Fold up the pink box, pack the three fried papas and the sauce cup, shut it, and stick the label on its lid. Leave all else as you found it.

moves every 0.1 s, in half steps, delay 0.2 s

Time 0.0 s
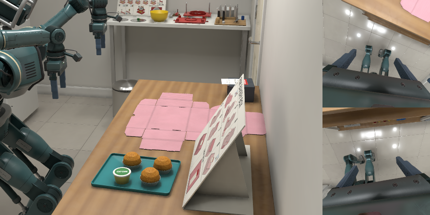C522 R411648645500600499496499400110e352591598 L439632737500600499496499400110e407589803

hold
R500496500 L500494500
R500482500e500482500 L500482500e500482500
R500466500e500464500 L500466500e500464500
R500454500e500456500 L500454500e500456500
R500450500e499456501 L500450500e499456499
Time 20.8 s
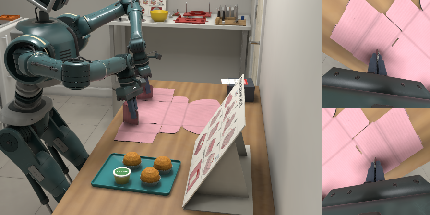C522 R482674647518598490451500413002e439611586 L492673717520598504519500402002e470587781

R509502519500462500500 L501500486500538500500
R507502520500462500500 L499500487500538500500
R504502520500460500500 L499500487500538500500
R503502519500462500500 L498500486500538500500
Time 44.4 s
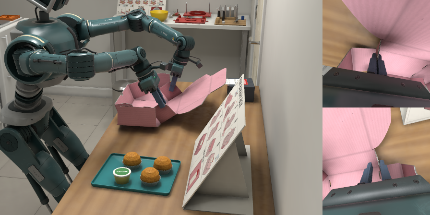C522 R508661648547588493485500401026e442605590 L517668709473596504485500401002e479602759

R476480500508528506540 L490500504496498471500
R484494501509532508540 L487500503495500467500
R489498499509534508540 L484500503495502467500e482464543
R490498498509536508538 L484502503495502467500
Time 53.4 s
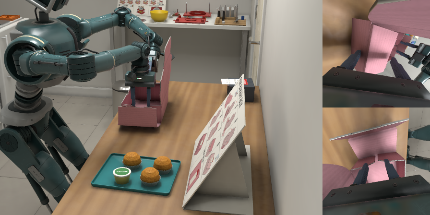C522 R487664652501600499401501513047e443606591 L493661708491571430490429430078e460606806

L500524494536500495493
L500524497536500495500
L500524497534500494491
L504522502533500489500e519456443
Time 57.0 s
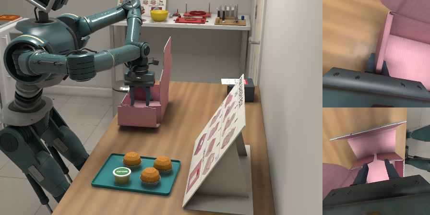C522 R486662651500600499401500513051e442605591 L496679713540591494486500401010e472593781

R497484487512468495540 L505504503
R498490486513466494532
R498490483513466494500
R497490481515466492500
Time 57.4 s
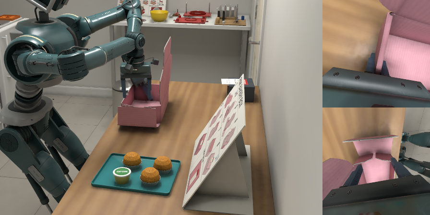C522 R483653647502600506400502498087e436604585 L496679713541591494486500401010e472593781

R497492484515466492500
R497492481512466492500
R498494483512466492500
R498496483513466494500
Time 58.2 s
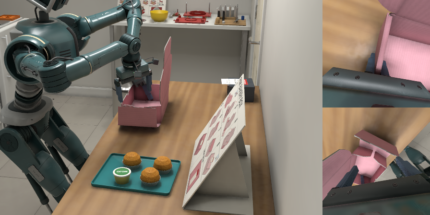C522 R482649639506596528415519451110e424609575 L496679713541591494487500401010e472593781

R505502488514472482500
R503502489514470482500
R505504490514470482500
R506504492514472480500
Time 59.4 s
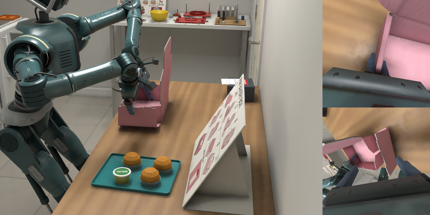C522 R483651633511578562478562425110e410619568 L496679713541591494487500401010e472593781

R507582526501498499500
R505572527
R503550521
R502526514
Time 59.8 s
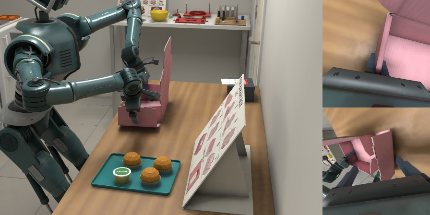C522 R485663637509574567490567426110e412623569 L496679713541591494487500401010e472593781

R501512507
hold
hold
hold
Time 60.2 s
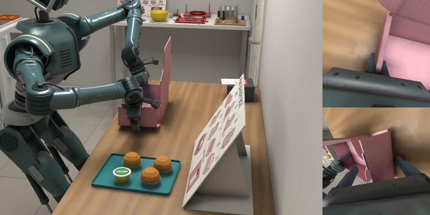C522 R485670640509574566490567426110e413626570 L496679713541591494487500401010e472593781

R499498511496502501500
R497494521491502502500
R499488525483500502500
R502484523476500503500
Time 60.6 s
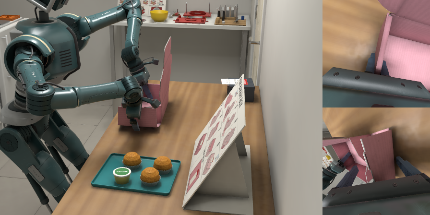C522 R485670642509576565489565425110e413626570 L496679713541591494487500401010e472593781

R504480526476500503500
R504480529479500503500
R505478530484500503500
R504480531491500502500
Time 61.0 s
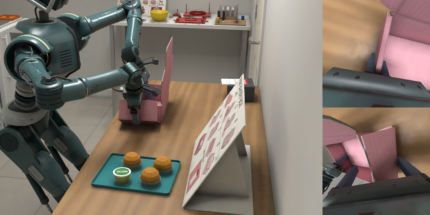C522 R485665647508587549488550414110e422621574 L496679713541591494487500401010e472593781

R504480531e523484514 Le501506499
R504480531503500500500
R504480526514500498500
R505480517526500496500
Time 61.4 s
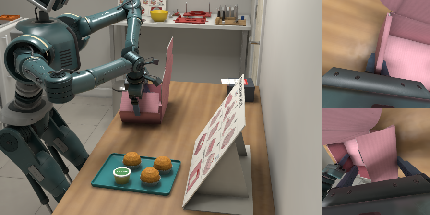C522 R486661653507589546487546412110e427618577 L496679713541591494487500401010e472593781

R503482513531500496500
R502482511536498495500
R501484510537500494500
R502488509534500496485
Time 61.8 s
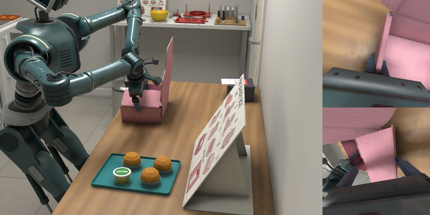C522 R486657657509578561489562422110e425620575 L496679713541591494487500401010e472593781

R502500509521500497500
R502512506507500499473
R501532501494500502500
R500548500484500503489
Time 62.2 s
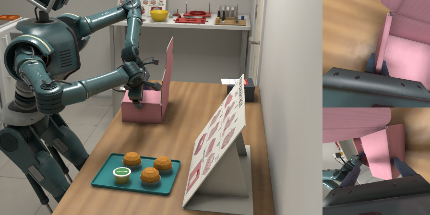C522 R487656658511565575491576436089e420626573 L496679713541591494487500401010e472593781

R500544506476500503500
R501532507469500504495e533480516
R502526506464500505500e540474521
R500524506463500506492e544474525
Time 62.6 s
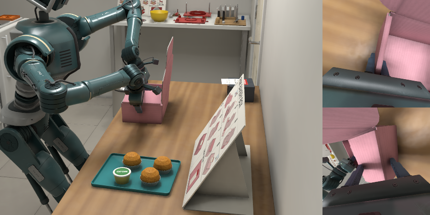C522 R487663658510575566490566426074e422626574 L496679713541591495487500401010e472593781

R500524503463500506500e542476527
R500524503464500505491e544476531
R503524497465500499500
R504524499468500494488
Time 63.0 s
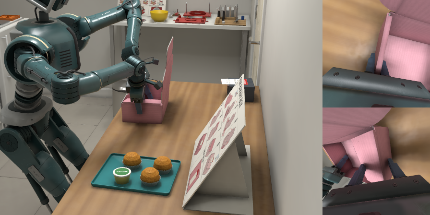C522 R487668658507591542487542410061e431620579 L496679713541591495487500401010e472593781

R506522495468502485500
R506522495472502477490
R506522492475504474489
R506520492475504474480
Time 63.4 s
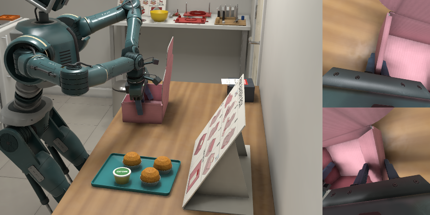C522 R487672656514598517488519402042e438615585 L496679713541591495487500401010e472593782

R503518489476506473500
R504518486482506473490
R503522489490504480490
R502524487495502486490
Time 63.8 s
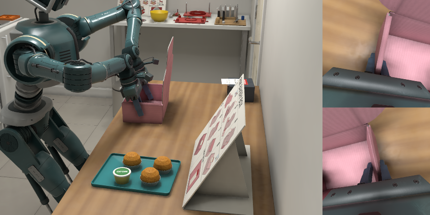C522 R488674654536593496486501401020e440613587 L496679713541591495487500401010e472593782

R503524492499500493493
R502522493500500500494
R503520495500500503495
hold
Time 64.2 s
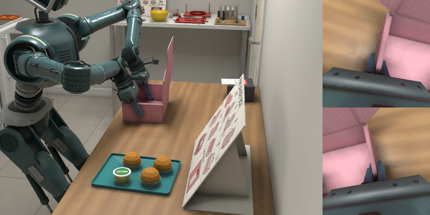C522 R487675652543590494486500401009e439614586 L496679713541591495487500401010e472594782

hold
hold
hold
R502530496503500503509
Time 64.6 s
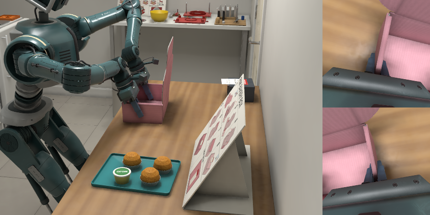C522 R487675652543590493486499401008e439614586 L496679713541591495487500401010e472594782

R502540496
R502544496501500501509
R500536497
R502534496
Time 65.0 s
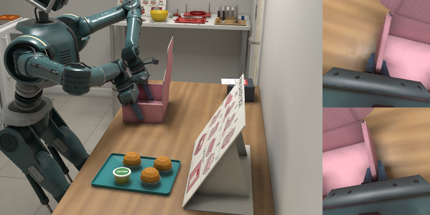C522 R488678652543590494486500401010e439615586 L496679713542591495487500401010e472594782

R503536497
R503536497 L501508499
R503538497
hold
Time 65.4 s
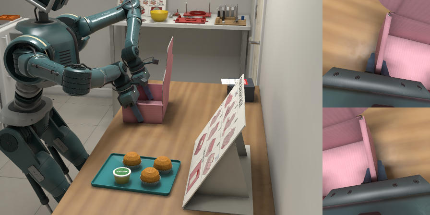C522 R487680652542591494486500401010e439616586 L496679713542591495487500401010e472594781

R503536497
R503528497
R504520496
R504512496
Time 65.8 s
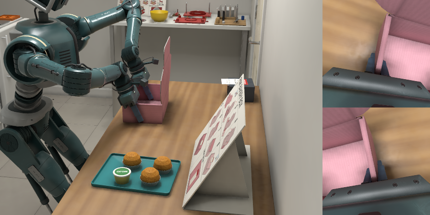C522 R487680652541591494486500401010e439617586 L496679713542591495487500401010e472594781

R506506498
R506506498
hold
hold
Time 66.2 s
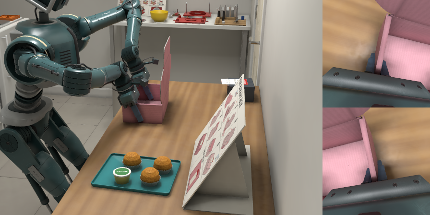C522 R487680652541591494486500401010e439616586 L496679713542591495487500401010e472594781

R503506497500500497520 L501508499500502500520
hold
hold
hold
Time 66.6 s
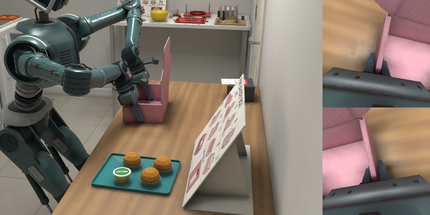C522 R487679652541591495486500401024e439616586 L496679713541591494487500401023e472593781

hold
hold
R503488497499502499540 L501486501
R504452496499502499540 L504448502
R503418495500500497540 L503414503500498497500
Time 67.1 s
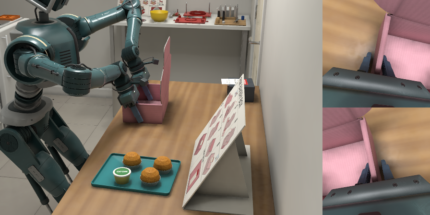C522 R487679652542591495486501401030e439616586 L496679713541591494486500401030e472593782

R499404490499500499533 L501402507499496499500e469448522
R499424469499504501500 L502420514497488503500
R498462432501512504500 L502450520494476511500
R497492406504518507500 L501472526491470514500
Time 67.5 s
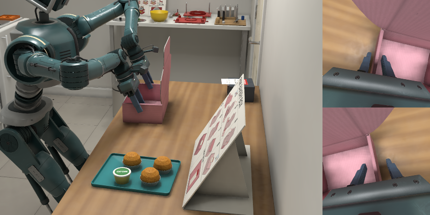C522 R488664651542591494486500401061e437609585 L496663714542591494487499401030e467585786

R497502398504518507500 L501478528491466514500
R497506398504518507500 L501480531491466514500
R497508398501518507500 L501480531491466514500
R497508398501518507500e441504472 L501480531491466514500
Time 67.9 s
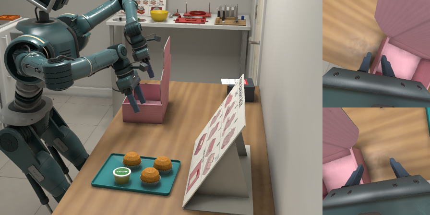C522 R487659630536593492474502404076e421609573 L496654720533594497512492401030e462583793

R497508398502518509500e445502477 L501480531491466514500
R496506396504518507500 L500478530489466515500
R496506399502518506500 L500478530489466512500
R496506399501518507500 L503478530489466512510
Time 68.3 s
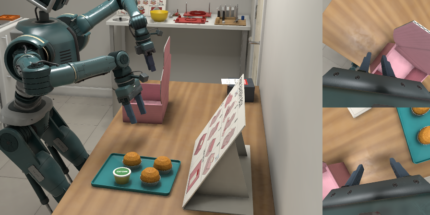C522 R486661610530595489462502407076e411610569 L496650726525597497535488407030e459584797

R497506398501518507500 L505480527491468514500e485500516
R496508399501518507500 L509480522491468514500e488498511
R496508399504518507500 L512480519491466514500e491500508
R497506412502514506500 L515482516489466515500e495502507
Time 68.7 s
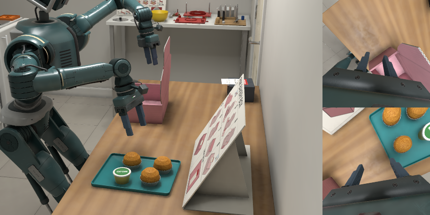C522 R485662585523597488448501414076e401612566 L497644733515599494561486422040e455584803

R497504433501512504500 L516482515489466515500
R500502457500508503500 L516482515491466514500
R500500479499504501500 L518482514491466514500
R500500492 L518480514491468514500
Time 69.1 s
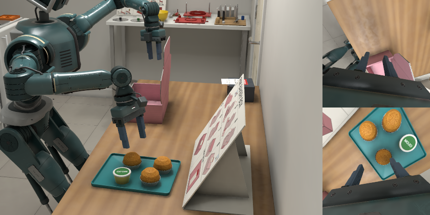C522 R484663569518598488440501420076e400613566 L499640736507599489578488439040e454585804

L518480514489468512500
L518480514489466512500
L518480514491466514500
L515484511492472512500
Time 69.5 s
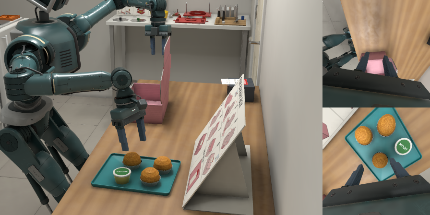C522 R484664566517598487439500421076e400613566 L504635740500598481593494465040e454586805

L512488508494478508500
L508492506496486504500e497494500
L504496504497492503500
L501498501
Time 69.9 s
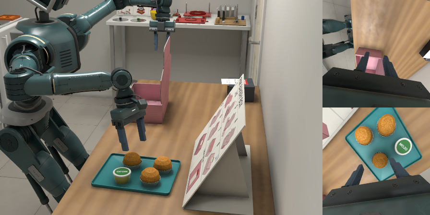C522 R484664566517598487439500421076e400613566 L506632742496597476599500483040e454586805

hold
hold
R490522495
R482544492
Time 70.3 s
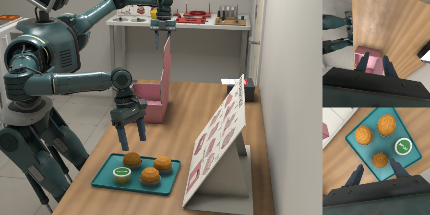C522 R484664566517598487439500421076e400613566 L507631742496597474599501487040e453585805

R486554494
R496554498
R500548500500498500500
R500536500
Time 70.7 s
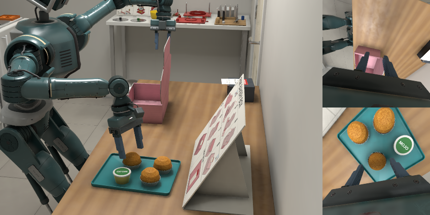C522 R481673565517598487439500421076e398615565 L507631742496597474599501486040e453585805

R500518500
hold
hold
R501500501500500500474
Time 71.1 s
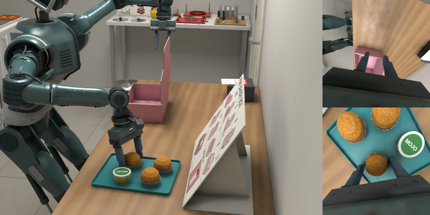C522 R481679565517598487440500420076e398616565 L507631742496597474599501486040e453585805

hold
R500500500
hold
hold
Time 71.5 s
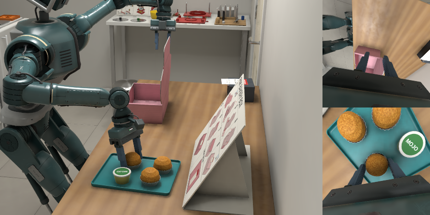C522 R482679565517598487440500420061e398616565 L507631742496597474599501486040e453585805

hold
R500496500
R500484500
R500466500
R500448500
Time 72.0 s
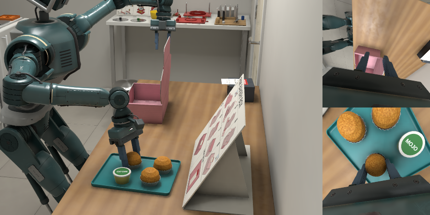C522 R481679565517598487440500420050e398616565 L507631742496597474599501486040e453585805

R500436500
R500440500
R500452500
R500470500e501488501
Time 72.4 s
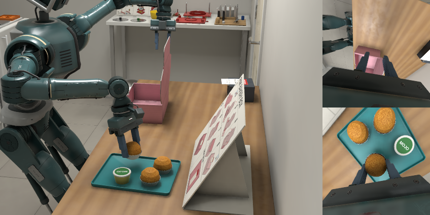C522 R481667565517598487440500420050e398614565 L507631742496597474599501486040e453585805

R500486500e500492500
R500496500e500498500
R500500500e500500500
Re500500500
